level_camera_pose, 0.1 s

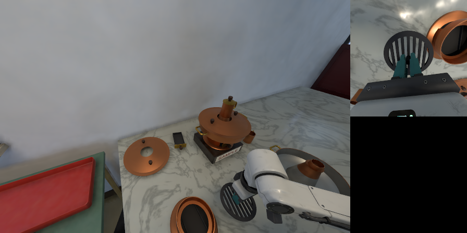R 246 525 175, 0 100 -1, -94 0 -34, 13. Base. Camera 666, 0 60 80, 100 0 0
R562631294500600499406500466013 B500500500

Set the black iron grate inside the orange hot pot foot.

R550631297500600500415500447000
